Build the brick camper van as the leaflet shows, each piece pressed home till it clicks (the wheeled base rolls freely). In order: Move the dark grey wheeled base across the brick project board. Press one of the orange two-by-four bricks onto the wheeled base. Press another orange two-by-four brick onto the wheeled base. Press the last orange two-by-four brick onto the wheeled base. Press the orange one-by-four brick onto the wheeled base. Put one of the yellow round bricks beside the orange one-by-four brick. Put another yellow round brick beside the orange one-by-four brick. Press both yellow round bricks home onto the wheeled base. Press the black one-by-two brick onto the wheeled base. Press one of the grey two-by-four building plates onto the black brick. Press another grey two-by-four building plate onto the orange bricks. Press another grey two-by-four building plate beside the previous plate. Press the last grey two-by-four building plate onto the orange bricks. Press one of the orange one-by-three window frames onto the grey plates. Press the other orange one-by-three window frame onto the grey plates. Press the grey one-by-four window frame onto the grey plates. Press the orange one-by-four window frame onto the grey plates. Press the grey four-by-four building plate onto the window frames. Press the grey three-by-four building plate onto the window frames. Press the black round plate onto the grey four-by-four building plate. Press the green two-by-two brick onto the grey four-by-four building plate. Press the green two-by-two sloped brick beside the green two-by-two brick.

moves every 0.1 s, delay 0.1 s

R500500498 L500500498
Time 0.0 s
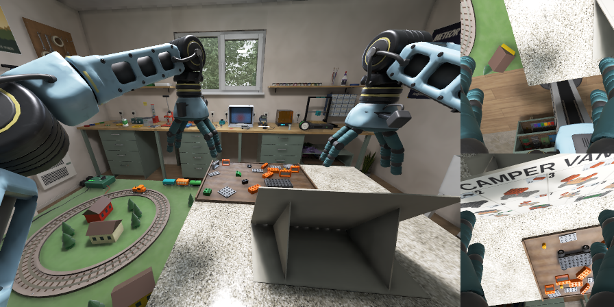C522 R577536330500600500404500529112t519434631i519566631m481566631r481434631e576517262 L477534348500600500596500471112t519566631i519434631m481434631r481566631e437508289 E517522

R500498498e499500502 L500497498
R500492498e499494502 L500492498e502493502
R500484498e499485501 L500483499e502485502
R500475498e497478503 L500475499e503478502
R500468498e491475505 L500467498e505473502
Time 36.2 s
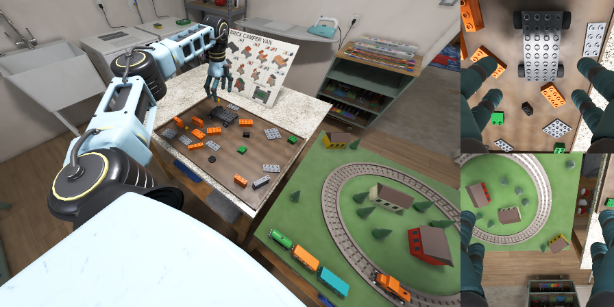C552 R612524297500600500424500565112t519434631i519566631m481566631r481434631e585505234 L490590403500600500562500579074t519545631i519455631m481455631r481545631e448542339 E540553

hold
hold
hold
L502505498
L504513499
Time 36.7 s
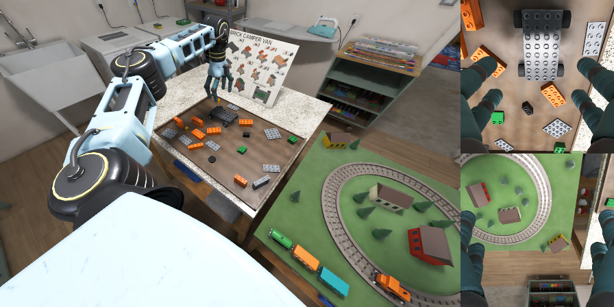C552 R612524297500600500424500565112t519434631i519566631m481566631r481434631e585505234 L490590403500600500562500579074t519545631i519455631m481455631r481545631e448542339 E540553

L506528499
L507541500
L506549500
L505548499
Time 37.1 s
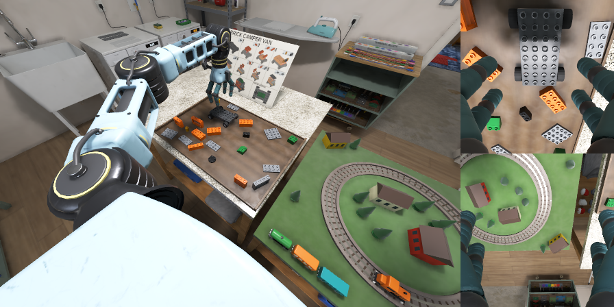C552 R612524297500600500424500565112t519434631i519566631m481566631r481434631e585505234 L491598404500600500562500579074t519545631i519455631m481455631r481545631e449545339 E540553

L502538499
L501526498
L500514498
hold
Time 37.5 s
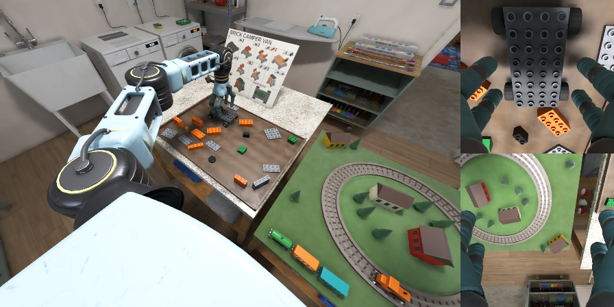C553 R612524297500600500424500565112t519434631i519566631m481566631r481434631e585505234 L493611404500600500562500579074t519545631i519455631m481455631r481545631e451550339 E540553

hold
hold
hold
L500505498
L499511498
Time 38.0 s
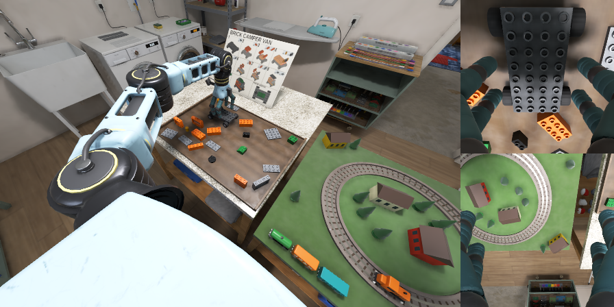C552 R612524297500600500424500565112t519434631i519566631m481566631r481434631e585505234 L493613404500600500562500579074t519545631i519455631m481455631r481545631e451551339 E540553

L499516498
L499516498
L499511498
hold
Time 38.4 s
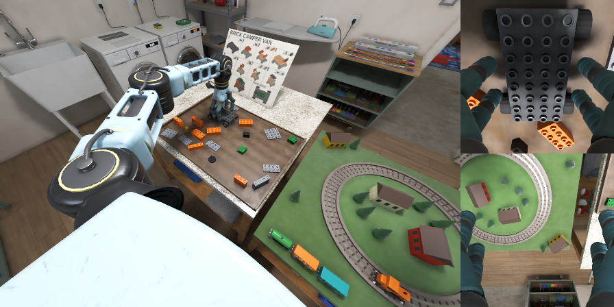C552 R612524297500600500424500565112t519434631i519566631m481566631r481434631e585505234 L492617404500600500562500579074t519545631i519455631m481455631r481545631e451552339 E540553

L500501498
hold
hold
Lt500487500i500512500m500512500r500488500
hold
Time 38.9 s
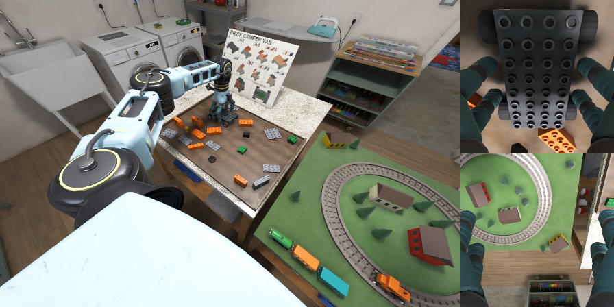C552 R612524297500600500424500565112t519434631i519566631m481566631r481434631e585505234 L492619404500600500562500579074t519545631i519455631m481455631r481545631e451553339 E540553

Lt500488500i500512500m500512500r500488500
Lt500496500
Lt500484497i500527495m500526495r500475495
Lt500473492i500543486m500542486r500459486
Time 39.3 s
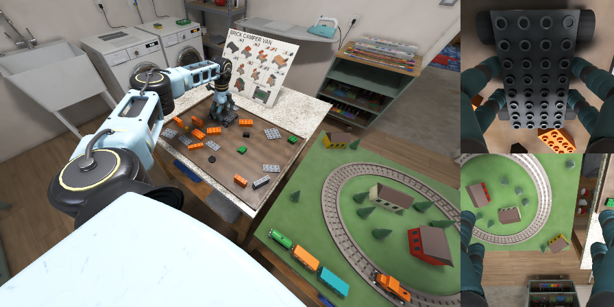C552 R612524297500600500424500565112t519434631i519566631m481566631r481434631e585505234 L492619404500600500562500579060t519537631i519461631m481462631r481538631e451553339 E540553

Lt500470491i500546483m500545483r500456483
Lr500457484
Lt500472492
hold
L500494498
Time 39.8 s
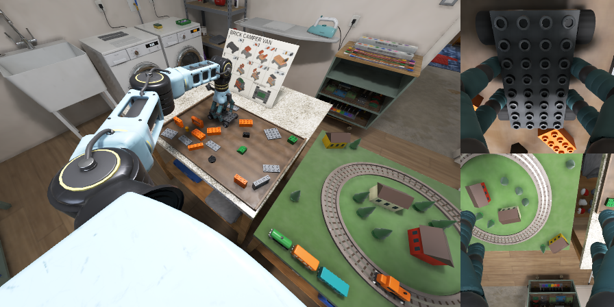C552 R612524297500600500424500565112t519434631i519566631m481566631r481434631e585505234 L492619404500600500562500579057t519535630i519462631m481463631r481536631e451553339 E540553

L501485497
L506469491500502500500
L515451480500504500500
L526443467500507500500
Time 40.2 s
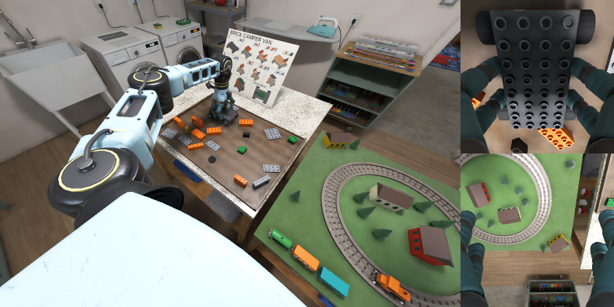C553 R612524297500600500424500565112t519434631i519566631m481566631r481434631e585505234 L493616403500600500562500578057t519535630i519462631m481463631r481536631e451551339 E540553

L537445454500510501500
L545456444500513501500e497483498
L551469438500515501500
L554484434499516500500
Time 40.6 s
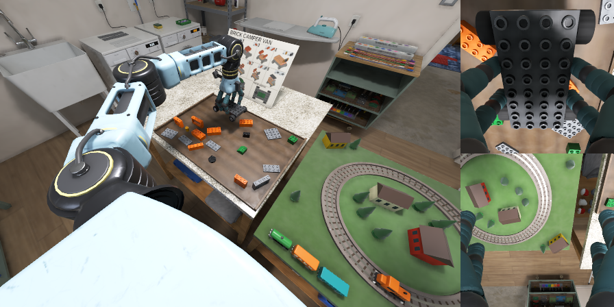C552 R612524297500600500424500565112t519434631i519566631m481566631r481434631e585505235 L503599391500600501569500572057t519535630i519462631m481463631r481536631e447545339 E540553

L555497432499516500500
L555511433499516500500
L553525436499515500500
L545539445499513500500
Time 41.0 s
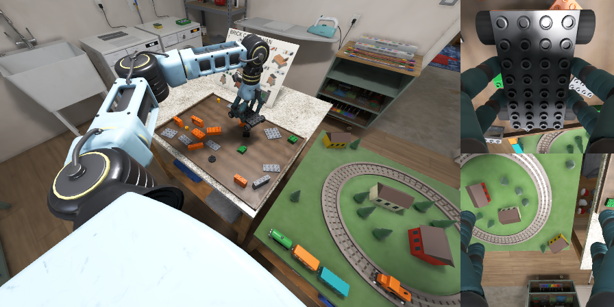C552 R612523297500600500424500565112t519434631i519566631m481566631r481434631e585505235 L520596371499600501581500559057t519535630i519462631m481463631r481536631e451543339 E540553

L533550458499510499500
L520551473499506499500
L510543485e511514500
L503530492
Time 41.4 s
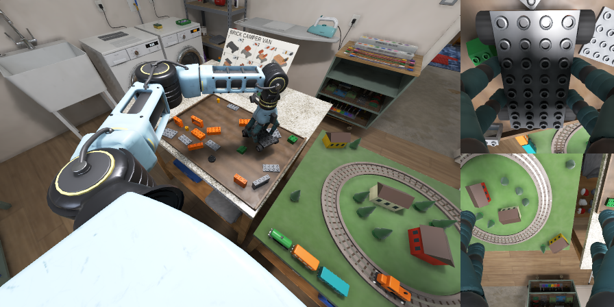C552 R612524297500600500424500565112t519434631i519566631m481566631r481434631e584505235 L532609357499600501587500549057t519535630i519462631m481463631r481536631e458548340 E540553

hold
hold
L500501499
hold
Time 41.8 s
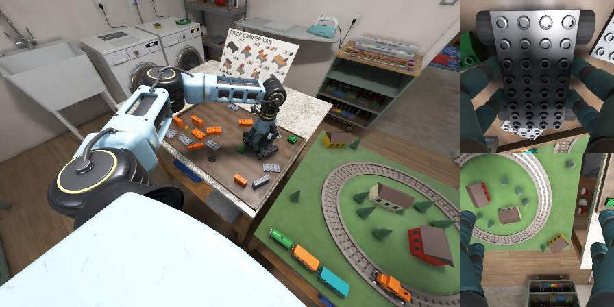C552 R612524297500600500424500565112t519434631i519566631m481566631r481434631e585505235 L533617355500600500588500548057t519535630i519462631m481463631r481536631e459551340 E540553

hold
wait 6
L499502499
L499504499
L499504499
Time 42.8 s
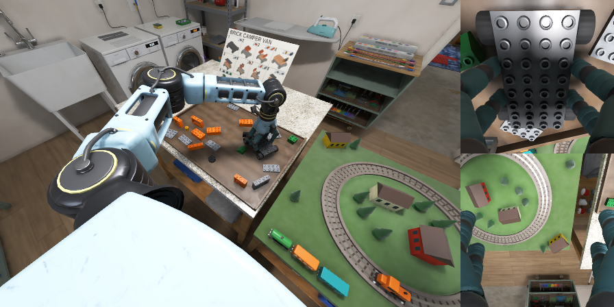C552 R612524297500600500424500565112t519434631i519566631m481566631r481434631e585505235 L533617355500600500588500548057t519535630i519462631m481463631r481536631e459551340 E540553

L500503499
hold
hold
hold
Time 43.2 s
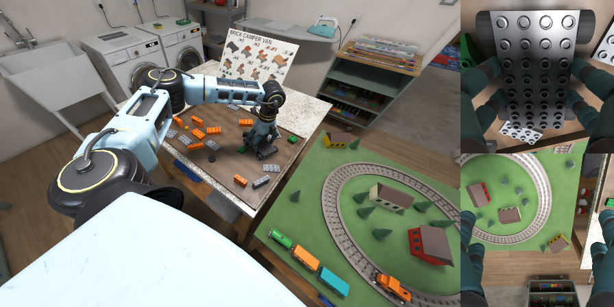C552 R612524297500600500424500565112t519434631i519566631m481566631r481434631e585505235 L533619356500600500588500548057t519535630i519462631m481463631r481536631e459551340 E540553

hold
hold
L500500499
hold
hold
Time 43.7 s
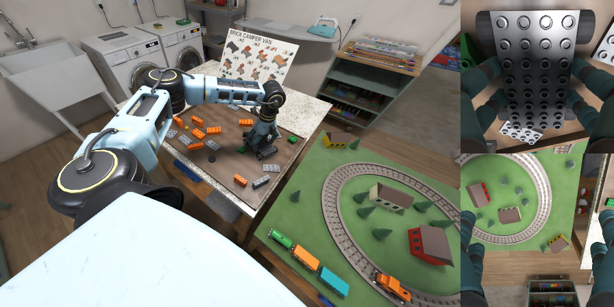C552 R612524297500600500424500565112t519434631i519566631m481566631r481434631e585505235 L534619356500600500588500548057t519535630i519462631m481463631r481536631e459551340 E540553

L500496499
L500492499
L501489498501498500500
L504489497500494500500
L509492494500487500500
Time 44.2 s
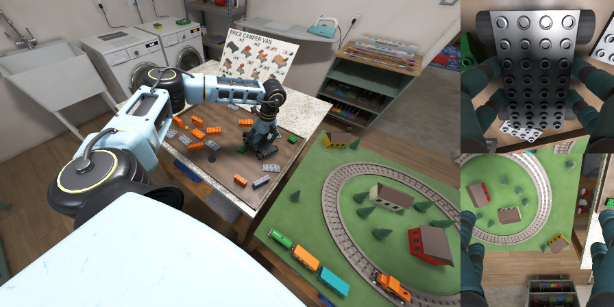C552 R612524297500600500424500565112t519434631i519566631m481566631r481434631e585505235 L534617355500600500588500548057t519535630i519462631m481463631r481536631e459551340 E540553

L514495492500481500500
L520497489500474500500
L523499488500469500500
L523501488500469500500
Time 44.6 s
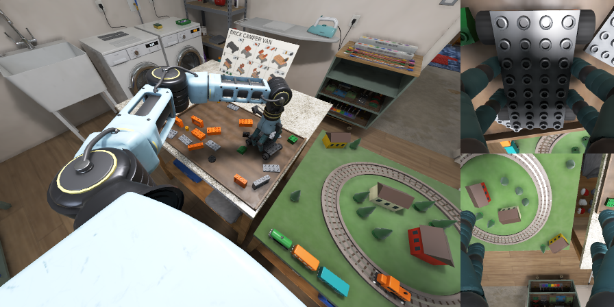C552 R612524297500600500424500565112t519434631i519566631m481566631r481434631e585505235 L537616354500600500577500563057t519535630i519462631m481463631r481536631e463550340 E540553

L520503489501472500500
L514504492501480500500
L508505494501488499500
L504504496500494499500
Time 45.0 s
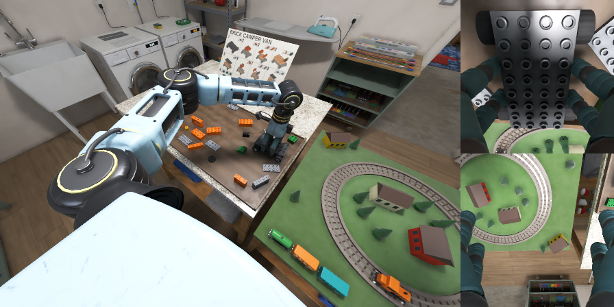C552 R612524297500600500424500565112t519434631i519566631m481566631r481434631e584505235 L544616351499600500554500584057t519535630i519462631m481463631r481536631e469551339 E540553

hold
hold
hold
L499499499
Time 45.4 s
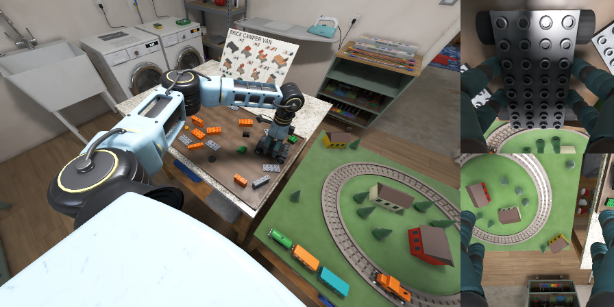C552 R612524297500600500424500565112t519434631i519566631m481566631r481434631e584505235 L545618350500600500549500587057t519535630i519462631m481463631r481536631e470552339 E540553

hold
L499500499
L499502499
L499503499
L500503499
hold
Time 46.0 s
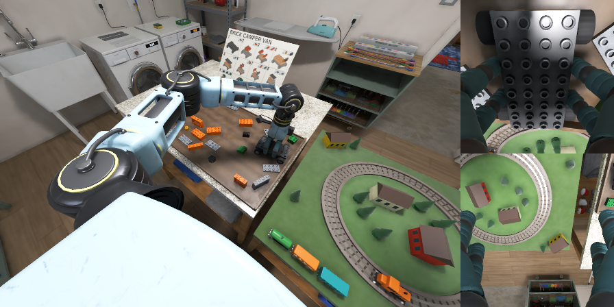C552 R612524297500600500424500565112t519434631i519566631m481566631r481434631e585505235 L545619350500600500549500587057t519535630i519462631m481463631r481536631e470552339 E540553

hold
hold
hold
hold
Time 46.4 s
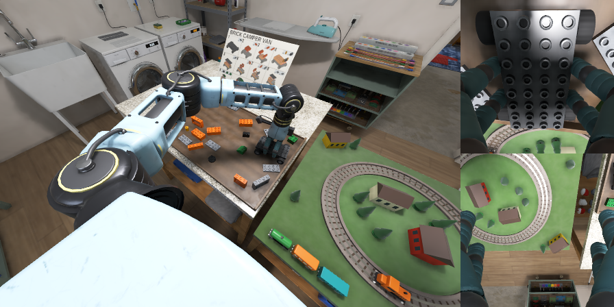C552 R612524297500600500424500565112t519434631i519566631m481566631r481434631e585505235 L545619350500600500549500587057t519535630i519462631m481463631r481536631e470552339 E540553

Lt500482497i500532492m500531492r500471493
Lt500496499i500508499m500508499r500493499
Lt500502500i500498500m500498500r500502500
Lt500503500i500496500m500496500r500503500
Lt500507500i500494500m500494500r500506500
Lt500509500i500492500m500492500r500508500
Li500495500m500495500
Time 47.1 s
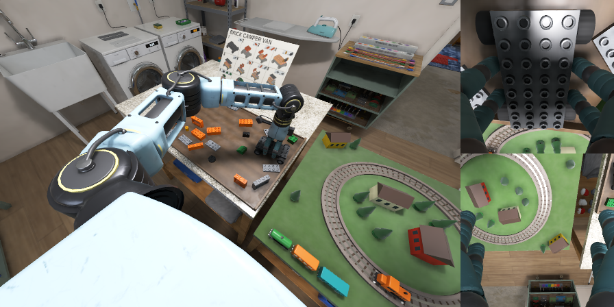C552 R612524297500600500424500565112t519434631i519566631m481566631r481434631e585505235 L545619350500600500549500587065t519539630i519458631m481459631r481539631e470552339 E540553

Lt500503500i500498500r500504500
Lr500501500
Li500501500
hold
L499499499t500500501
L499496499
L499487499
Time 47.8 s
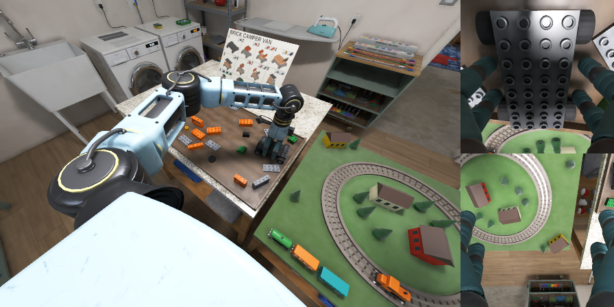C552 R612524297500600500424500565112t519434631i519566631m481566631r481434631e585505235 L545619350500600500549500587076t519546631i519454631m481454631r481545631e470552339 E540553

L500478499
L500472499
L499472499
L499480499
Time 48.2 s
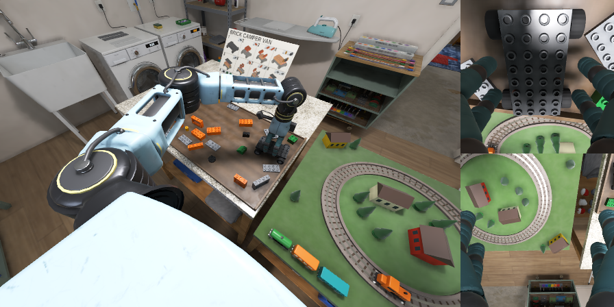C552 R612524297500600500424500565112t519434631i519566631m481566631r481434631e585505235 L545612350500600500549500587075t519546631i519454631m481454631r481545631e469550339 E540553

hold
hold
hold
L500499498
hold
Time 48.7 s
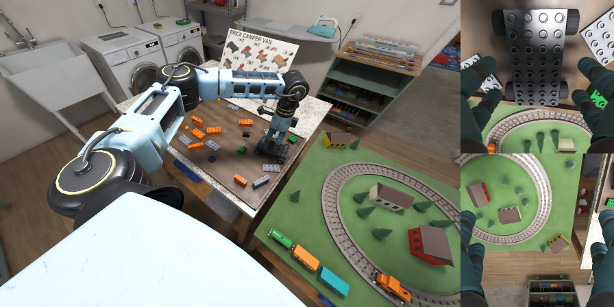C552 R612524297500600500424500565112t519434631i519566631m481566631r481434631e585505235 L545609350500600500549500587075t519546631i519454631m481454631r481545631e469549339 E540553

Lt500501500i500498500m500498500r500502500
Lt500507501i500493501m500493501r500508501
Lt500514501i500485501m500485501r500515501
Lt500517500i500482500m500482500r500518500
Lt500513499i500486499m500486499r500514499
Lr500508499
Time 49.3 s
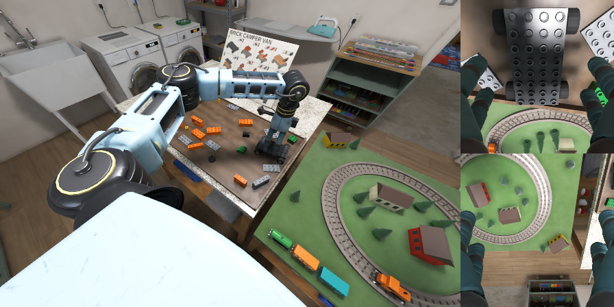C552 R612524297500600500424500565112t519434631i519566631m481566631r481434631e585505235 L545609350500600500549500587101t519559632i519442632m481442632r481558632e469549339 E540553

Lt500503499
hold
Lt500499500i500502500m500502500r500497500
L498497501t500488500i500512500m500512500r500488500
L497495504500498500500r500488500
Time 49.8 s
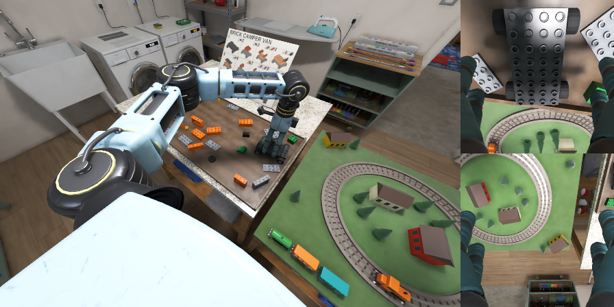C552 R612524297500600500424500565112t519434631i519566631m481566631r481434631e585505235 L545609350500600500549500587112t519565631i519436631m481436631r481564631e469549339 E540553

L492492512500496500500t500489500i500511500m500511500r500488500
L487492521500493500500t500489500i500510500m500510500r500489500
L482493529500491500500t500489498i500511499m500511499r500489498
L479495533500489500500t500489494i500511495m500511495r500489493
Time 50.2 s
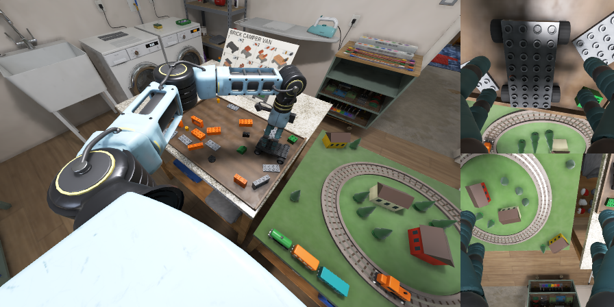C552 R612524297500600500424500565112t519434631i519566631m481566631r481434631e584505235 L543607355500600500545500589084t519549632i519450632m481449632r481550631e468548339 E540553

L478497535500489500500t500487486i500511489m500511489r500487487
L478499535501488501500t500485483i500516482m500516482r500484483
L478500535501488501500t500487485i500514484m500514484r500486485
L478501534501489501500t500491490i500511488m500511488r500490489
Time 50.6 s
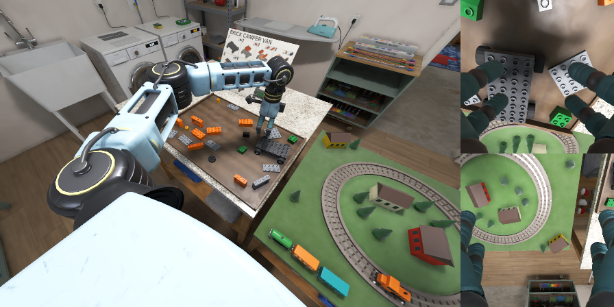C552 R612524297500600500424500565112t519434631i519566631m481566631r481434631e585505235 L536606366500600500533500594050t519532617i519466620m481466620r481533618e464548340 E540553

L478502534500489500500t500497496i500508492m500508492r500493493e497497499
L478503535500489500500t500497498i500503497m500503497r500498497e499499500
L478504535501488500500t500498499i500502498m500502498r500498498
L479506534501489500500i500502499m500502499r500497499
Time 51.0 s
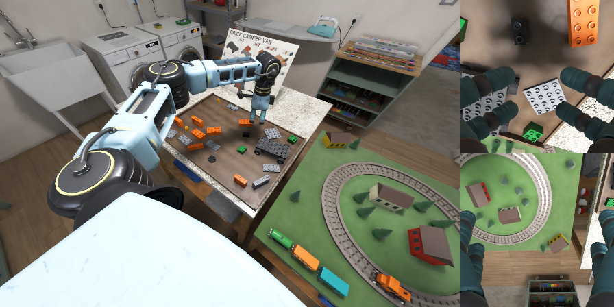C552 R612524297500600500424500565112t519434631i519566631m481566631r481434631e585505235 L529607378500600499521501598035t519525610i519475610m481475610r481525610e462547340 E540553

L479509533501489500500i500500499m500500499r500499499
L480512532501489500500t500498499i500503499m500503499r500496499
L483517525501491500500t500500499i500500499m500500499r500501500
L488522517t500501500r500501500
